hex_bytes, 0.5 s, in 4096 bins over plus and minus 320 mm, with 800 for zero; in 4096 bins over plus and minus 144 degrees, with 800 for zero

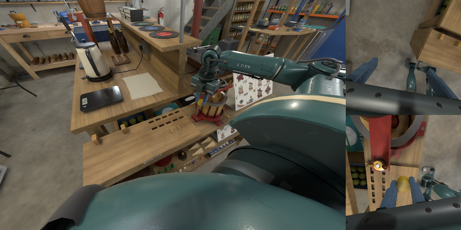R 135 360 436, 0 100 1, 74 1 -68, 27. L -533 148 98, 0 100 0, 82 0 58, 110. Base. Head -35 46. Camera 556, 0 72 69, 100 0 0

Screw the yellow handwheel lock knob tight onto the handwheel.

AC386F62C7FB800596FFF800800800800800800000800800800800800
